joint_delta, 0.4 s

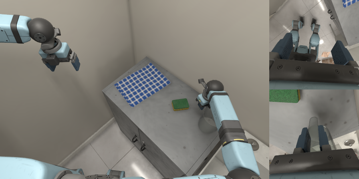R joints 13 71 -21 82 -107 80 -23, 493 -703 1021, 0 1 -100, 38 -93 0, 22. L joints 125 6 -112 94 126 -73 76, 508 -61 1355, 0 0 -100, 0 -100 0, 94. Torso joints 485. Camera 78 -403 1839, 54 9 -84, 4 -100 -8

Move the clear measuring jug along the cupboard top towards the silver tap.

R504495495448501486454478 L500501500501500500500500
